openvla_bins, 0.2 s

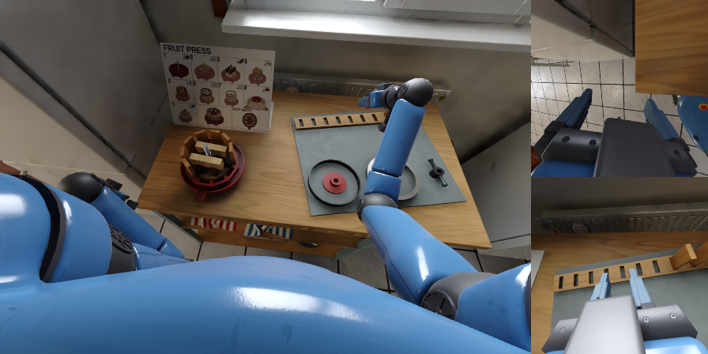R 372 -272 747, -7 -26 96, 100 -8 5, 36. L -476 71 664, -30 20 93, 87 46 18, 94. Base. Camera 686, 0 -48 -88

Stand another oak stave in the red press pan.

164 118 139 129 128 128 97 128 128 128 128 128 128 255 128 128 128
